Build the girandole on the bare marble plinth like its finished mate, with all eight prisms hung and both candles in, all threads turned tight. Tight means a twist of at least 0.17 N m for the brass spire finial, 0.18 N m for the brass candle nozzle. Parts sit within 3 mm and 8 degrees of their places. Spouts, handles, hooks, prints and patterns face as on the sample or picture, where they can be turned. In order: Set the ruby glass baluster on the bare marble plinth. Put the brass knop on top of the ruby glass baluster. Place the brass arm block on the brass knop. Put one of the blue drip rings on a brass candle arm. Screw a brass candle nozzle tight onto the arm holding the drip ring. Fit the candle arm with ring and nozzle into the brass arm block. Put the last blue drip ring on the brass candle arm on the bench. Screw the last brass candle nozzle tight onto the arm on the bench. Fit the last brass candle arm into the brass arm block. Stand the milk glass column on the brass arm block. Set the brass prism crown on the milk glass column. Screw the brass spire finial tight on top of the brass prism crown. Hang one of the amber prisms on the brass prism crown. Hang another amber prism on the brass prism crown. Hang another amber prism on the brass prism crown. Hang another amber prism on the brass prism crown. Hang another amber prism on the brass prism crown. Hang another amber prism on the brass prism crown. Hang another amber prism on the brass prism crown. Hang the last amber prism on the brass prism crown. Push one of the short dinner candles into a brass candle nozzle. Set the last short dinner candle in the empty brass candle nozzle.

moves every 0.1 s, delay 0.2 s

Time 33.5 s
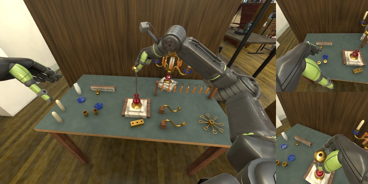C541 R497564369445584497492499600021t515522624i515571626m506545563r490543556l478542551e587562319 L431551316547586517533500406096t515512623i521394624m504394625r487393622l472396602e370550237 E481541

R500504499
R500504498
R501504498
R501503499
hold
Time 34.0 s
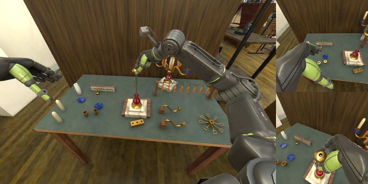C541 R497567369445584496492499600021t515522624i515571626m506545563r490543556l478542551e588563319 L431551316547586517533500406096t515512623i521394624m504394625r487393622l472396602e370550237 E481541

hold
R500511499
R500524499
R501535499
R501540499
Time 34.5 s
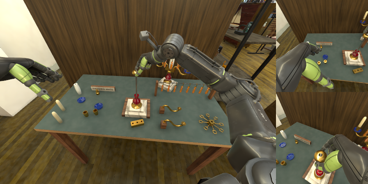C541 R497573370445584496492499600021t515522624i515571626m506545563r490543556l478542551e589566318 L431551316547586517533500406096t515512623i521394624m504394625r487393622l472396602e370550237 E481541

R500543498
R500543498
R500541499e505513493
R501538499
R501530499
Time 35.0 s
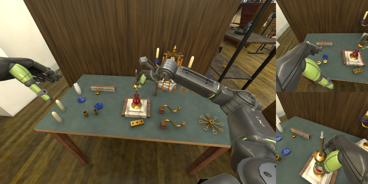C541 R497596369445584496491499600021t515522624i515571626m506545563r490543556l478542551e593575313 L431551316547586517533500406096t515512623i521394624m504394625r487393622l472396602e369550237 E481541

R501521499
R500510499
hold
hold
hold
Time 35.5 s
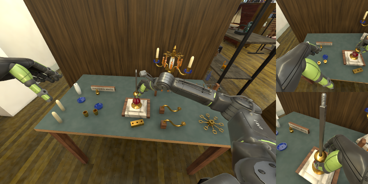C541 R497606369445584497491499600021t515522624i515571626m506545563r490543556l478542551e593579312 L431551316547586517533500406096t515512623i521394624m504394625r487393622l472396602e369550237 E481541

Lm500501500
Li498500500m500515500r500508501l500501501
Li496500500m500547485r500538496l502520507
Li495500500m501555465r502563471l505552498
Lm502542453r502554450l507562471
Li498500500m502518464r502527451l505541452
Lr501505473l502514464
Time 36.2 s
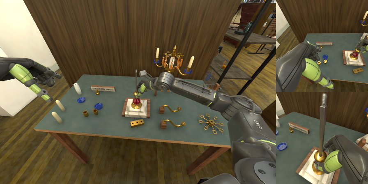C541 R497606369445584497492499600021t515522624i515571626m506545563r490543556l478542551e593579312 L431551316547586517533500406076t515512623i517395624m505447601r488447606l475434607e369550237 E481541

Ll500500482
Lr500499497
Rt501509498i501491498 Lt500489501i500511501
Rt500499500i500499500
Rt500498500i500502500 Lt500486501i500513501l501500499
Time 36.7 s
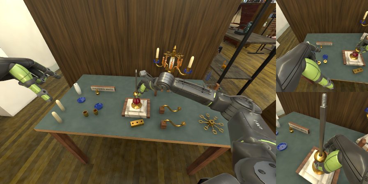C541 R497606369445584497492499600021t515522624i515571626m506545563r490543556l478542551e593579312 L431551316547586517533500406071t515512623i516395624m506457575r490460567l478461561e369550237 E481541

Rt500496500i500504500 Lt500488500i500513500
Rt500492500i500509500m500499503r500499502l500499501 Lt500487500i500513500
Rm500499507r500498506l501498505 Lt500487500i500512500
Rt500496500i501504500m500498507l500499503 Lt500488500i500505500
Rm500499507r500499503l501498505 Lt500497500i500505500
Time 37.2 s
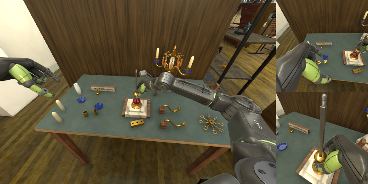C541 R497606369445584497491499600033t515514625i515580626m506544566r490541558l478541552e593579312 L431551316547586517533500406036t515489624i516419625m506457575r490460566l479461560e369550237 E481541

Rm500500505r500500505l501499504 Lt500498500i500505500
Lt500498500
Lt500501500i499500500
Rm500500501l500500501 Lt500493499i500507499m500500499r500500499l500499499
R506496499r500500501l500500501 L504505500t500499500i500501500r501500500l500499500
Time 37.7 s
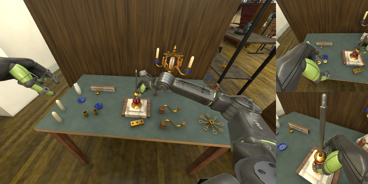C541 R497606369445584497492499600034t515513624i516580626m506543573r490540565l479539558e593579312 L431551316547586517533500406026t515483625i516426625m506457575r490460566l479461560e369550237 E481541

R516492500 L511515503t501492499i501507499m500500499r500500499l500500499
R525488501 L520525506500501499500t500501500i500497500m500500501r500500501l500500501
R531486502 L527534509
R531486502 L531541511500501500500
R526488502 L533544512500502500500e508517521
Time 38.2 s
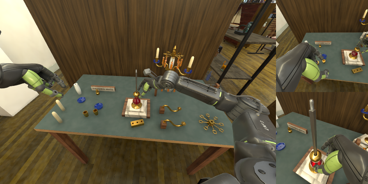C541 R505603370445584497492498600034t515513624i516580626m506543574r490540566l479539559e600575308 L437560318548586517533500405021t515478624i516429625m506457574r490460566l479461559e371554241 E481541

R517491501 L534546512501502499500e511518522
L534547511501501499500
R501498499 L534546511501501499500
L534547512
L534546512500501499500
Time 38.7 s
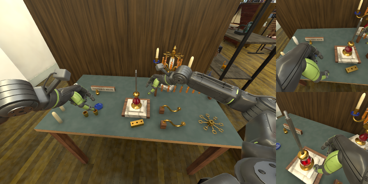C541 R514599371445584497492498600034t515513624i516580626m506543574r490540566l479539559e605572304 L455586325549586515530500405024t515481624i515426625m506457575r490460566l478461560e377567254 E481541

L534546512500501499500
L533547511501501500500e524530519
L533546511501501500500e526528518
L532544511501501499500e527527515
L530540510501501499500
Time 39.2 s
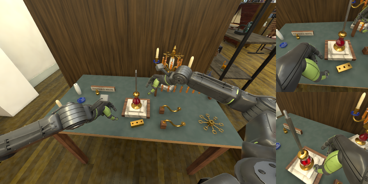C541 R514599371445584497492499600034t515513624i516580626m506543574r490540566l479539559e605572304 L473611332550585514528500404024t515481624i515426625m506457575r490460566l478461560e390582265 E481541

L524534508
L519526505500500500500
L512515503
L505506501
hold
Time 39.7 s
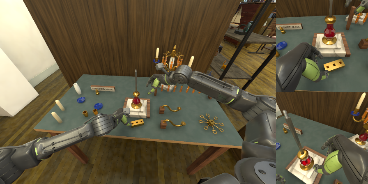C541 R514598371445584497492499600034t515513624i516580626m506543574r490540566l479539559e605572304 L487630337551585514526500403024t515481624i515426625m506457575r490460566l478461560e402593270 E481541

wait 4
L499498499
hold
hold
hold
L506503501
L512508503
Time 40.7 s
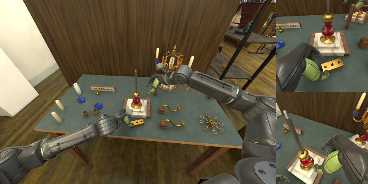C541 R514598371445584497492499600034t515513624i516580626m506543574r490540566l479539559e605572304 L488631337551585514526500404024t515481624i515426625m506457575r490460566l478461560e402593270 E481541

L513513503
L511515502
L509514502e510505503
L507511501
L503505500
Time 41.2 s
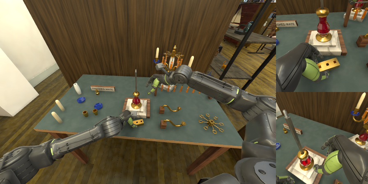C541 R514599371445584497492499600034t515513624i516580626m506543574r490540566l479539559e604572304 L494637339551585514526500403024t515481624i515426625m506457575r490460566l478461560e408597271 E481541

L501501499
hold
hold
Lt500495500i500503500
hold
Li500503500
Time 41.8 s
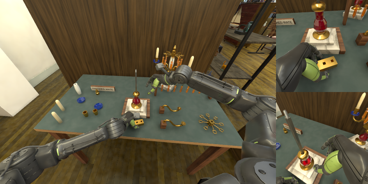C541 R514598371445584497492499600034t515513624i516580626m506543574r490540566l479539559e604572304 L495640339551585514526500404023t515480624i515426625m506457575r490460566l478461560e409598272 E481541

Lt500497500i500503500
Lt500502500i500503500
Lt500502500i500503500
Li499503500
Li499503500
Li500503500
Li500504500
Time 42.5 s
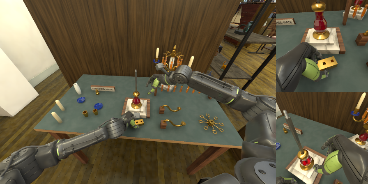C541 R514599371445584497492499600034t515513624i516580626m506543574r490540566l479539559e604572304 L495640340551585514526500404018t515478624i515433625m506457575r490460566l478461560e409598272 E481541

Li500504500
Lt500496499i500503499m500500499r500500499l500500499
Lt501488498i502509497m500500497r500500497l501500497
Lt502481496i503516495
Lt502481495i503517494m500500497r500500497
Lt501481495i502518494m500500497r500500497l501500497
Li502519494m500500497
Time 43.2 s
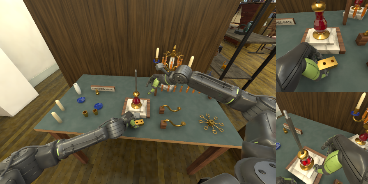C541 R514599371445584497492499600034t515513624i516580626m506543574r490540566l479539559e604572304 L495640339551585514526500404014t515475624i516435625m506457572r490460563l479461557e409598272 E481541

Lm500500497r500500497
Lt502482495m500500497r500500497l500500498
L499497499
L499486499i503518494m500500497r500499497l500500498
L499471500
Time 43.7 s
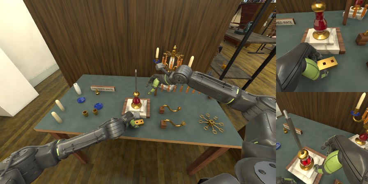C541 R514599371445584497492499600034t515513624i516580626m506543574r490540566l479539559e604572304 L495640339551585514526500404014t515475624i515436625m507457567r490460559l479460554e409598272 E481541

L498457504m500500497l500499498e495478511
L496447508500501500500e494470514
L494441511500502500500m500499498r500499499e493466514
L493439513500502500500e494465513
L493439514500502500500m500499499r499499499l500499499e496464512
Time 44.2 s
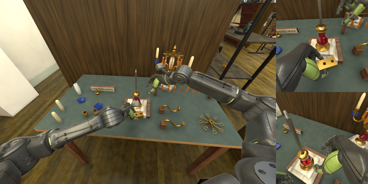C541 R514599371445584497492499600034t515513624i516580626m506543574r490540566l479539559e604572304 L494617343551585513525500403014t515475624i515436625m507456563r490459557l478460551e407586277 E481541

L493439514500503499500e499464511
L494438513500504499500e500465509
L496438512501505500500e504465509
L500438510501508500500e506465508
L503440510500511500500
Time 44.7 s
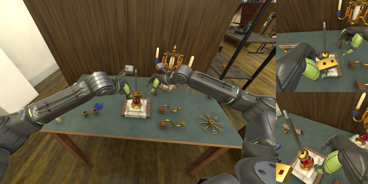C541 R514599371445584497492499600034t515513624i516580626m506543574r490540566l479539559e605572304 L491584350553584510519500402014t515475624i515436625m507455563r490458556l478459551e407566283 E481541

L505442518500513500500
L505448528501513500500
L504459535501510500500
L502473536500507500500
L500496523500504500500
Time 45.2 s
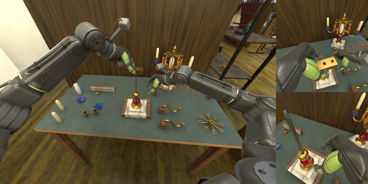C541 R514599371445584497492499600034t515513624i516580626m506543574r490540566l479539559e605572304 L494556363553585498497500400014t515475624i515436625m507455562r490458556l478459551e419550289 E481541

L499514509
L497514501
L498505498501500499500
L499499498
hold
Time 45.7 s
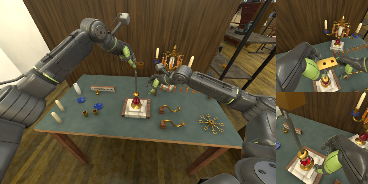C541 R514599370445584497492499600034t515513624i516580626m506543574r490540566l479539559e605572303 L494558369554584496493500400014t515475624i515436625m507455562r490458556l478459551e424550290 E481541

hold
L499500499
L499502499500499499500
L499503499500499498500
L499502499500499498500
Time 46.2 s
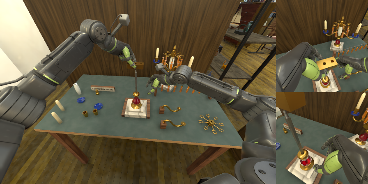C541 R514599370445584497492499600034t515513624i516580626m506543574r490540566l479539559e604572303 L494559369554584496493500400014t515475624i515436625m507455562r490458556l478459551e424551290 E481541

L499502499
L500503499
L500504498
L500504498
L499504498
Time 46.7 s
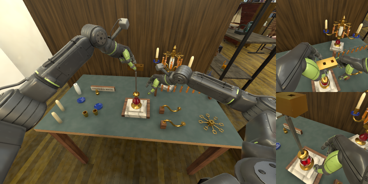C541 R514599370445584497492499600034t515513624i516580626m506543574r490540566l479539559e605572303 L494562369556583497494500400014t515475624i515436625m507455562r490458556l478459551e423553290 E481541

L499504498
L499503498
L499503498
L499504498
L499504499
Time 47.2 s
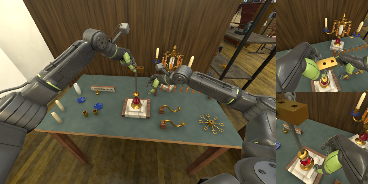C541 R514599370445584497492499600034t515513624i516580626m506543574r490540566l479539559e605572303 L494565369556583497494500400014t515475624i515436625m507455562r490458556l478459551e422555290 E481541

L499503499
hold
hold
hold
hold
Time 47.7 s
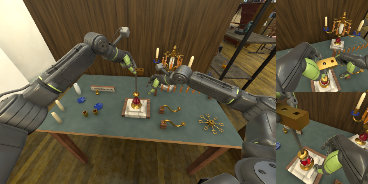C541 R514599370445584497492499600034t515513624i516580626m506543574r490540566l479539559e605572303 L494567369556583497494500400014t515475624i515436625m507455562r490458556l478459551e422557290 E481541

L499509498
L499521498e497512499
L499531499e495517497
L499535499e496520497
L499538498e498524497
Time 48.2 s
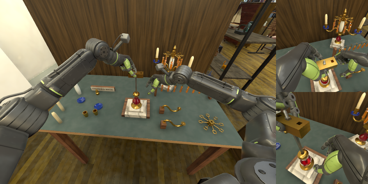C541 R514599370445584497492499600034t515513624i516580626m506543574r490540566l479539559e605572303 L494575370556583497494500400014t515475624i515436625m507455562r490458556l478459551e420561289 E481541

L499537498e499522497
L499536499e499520496
L499531499e500516497
L499524498
L499516498
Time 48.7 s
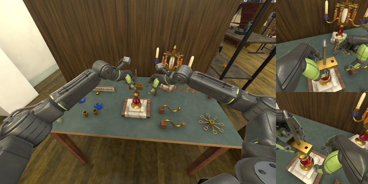C541 R514598370445584497492499600034t515513624i516580626m506543574r490540566l479539559e605572303 L494596370556583497494500400014t515475624i515436625m507455562r490458556l478459551e419572287 E481541

L500507498
L499501499
hold
hold
L500498498t502486497i502514496r500499500
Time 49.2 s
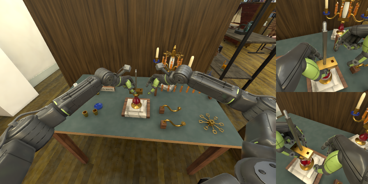C541 R514598370445584497492499600034t515513624i516580626m506543574r490540566l479539559e604572303 L494601370556583497494500400015t515475624i515436625m507455562r490458556l478459551e419575286 E481541

Lt501495499i501505499
Lt500501500i500499500r500501500
Lt500503500i500497500r500501500
Lt500505500i500495500
L499499499t500506500i500491500m500501505r500501504l501502502
Lt500503500i500493500m500502507l501502505
Li500496500m500501509r500501508l500501504
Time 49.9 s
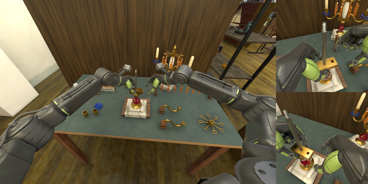C541 R514598371445584497492499600034t515513624i516580626m506543574r490540566l479539559e604572304 L494600370556583497494500400023t515480624i515430625m507456563r490459557l478459551e419575287 E481541

L498498499t500499500l500501503
L489494499m499499504l500499503
L478490500r500500502l500500503
L470487500m500500502
L468485501r500500501l500500502
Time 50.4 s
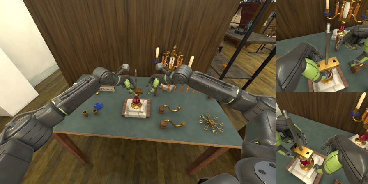C541 R514598371445584497492499600034t515513624i516580626m506543574r490540566l479539559e604572304 L489598370556583497494500400025t515481624i515426625m506457573r490460565l478460557e416574286 E481541

L471486501l501500501
L478490500l501500501
L488494499
hold
hold
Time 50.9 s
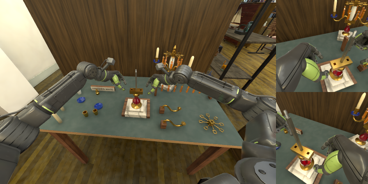C541 R514598371445584497492499600034t515513624i516580626m506543574r490540566l479539559e605572304 L477593371556583497494500400025t515481624i515425625m506457574r490460566l479461559e410572283 E481541

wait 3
Lt500503501i500495501m499500504
Lt500513502i503485502m499495522
Lt500523501i504477501m498472544
Lt500526498i506476498m499448544
Lt501519497i506484497m499445527
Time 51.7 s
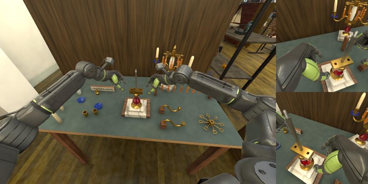C541 R514598371445584497492499600034t515513624i516580626m506543574r490540566l479539559e605572304 L477593371556583497494500400047t515493626i517410627m505452599r490460566l479461559e410572283 E481541

Lm503466507
Lt500504499m502483500
hold
R501498499 L498499497
R509496499500496499500 L493499488500498500500
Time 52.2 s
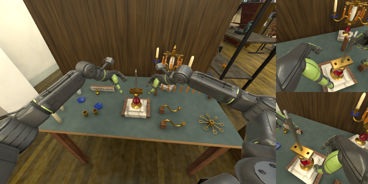C541 R514598371445584497492499600034t515513624i516580626m506543574r490540566l479539559e605572304 L477593371556583497494500400096t515512623i523394624m506395625r490460566l479461559e410572283 E481541

R518493499500492498500 L487499477500495501500
R524489499500489497500 L481499466500493501500e467502479
R526488499500487497500 L478499459500491501500
R524490499500488498500 L475499453500489501500
R519493499501490498500 L473499450499489502500
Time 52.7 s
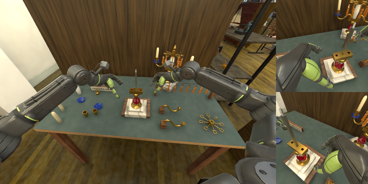C541 R524595370450586488477499597034t515513624i516580626m506543574r490540566l479539559e609568300 L469593358554584503504501400096t515512623i523394624m506394625r490460566l479461559e396573274 E481541

R510495499 L472499449499489502500
L472499450499489502500
L475500454499490501500
L478500460499491501500
R500499499 L483500468499493501500
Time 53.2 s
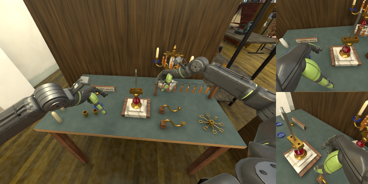C541 R529593371452587485468499595034t515513624i516580626m506543574r490540566l479539559e610567299 L455593332550586514525501403096t515512623i523394624m506394625r490460566l479461559e380575255 E481541

L487499476499495501500e489494481
L492499487
hold
hold
L500499499
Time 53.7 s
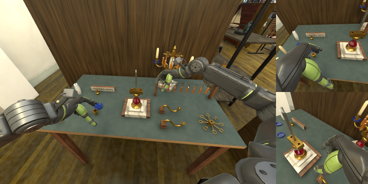C541 R530594371452587485468499595034t515513624i516580626m506543574r490540566l479539559e610567299 L449594322548586517533500406096t515512623i523394624m506394625r490460566l479461559e375574246 E481541

B500499499
B499493493
B496483481
B493471467
B490459454
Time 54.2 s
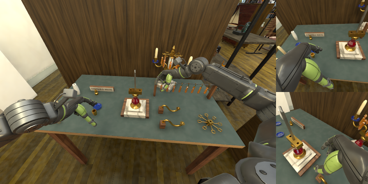C541 R530593371453587485468499595034t515513624i516580626m506543574r490540566l479539559e613567299 L450594322548586517533500406096t515512623i523394624m506394625r490460566l479461559e377574247 E481541

B488451445
B486446440
B485444437
B485445439
B487449443
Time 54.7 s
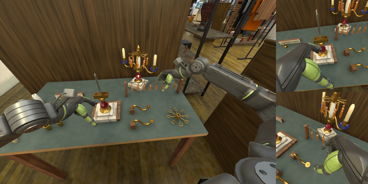C541 R530594370452587485468499595034t515513624i516580626m506543574r490540566l479539559e610567298 L449594322547586517533500406096t515512623i523394624m506394625r490460566l479461559e374573246 E481541

B489456450
B491466460
B494477473
B498489487
hold
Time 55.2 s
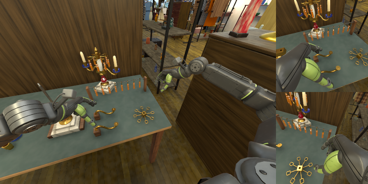C541 R528594370452586485468499595034t515513624i516580626m506543574r490540566l479539559e608567298 L448594322547587517533500406096t515512623i523394624m506394625r490460566l479461559e372573245 E481541

hold
hold
hold
hold
hold
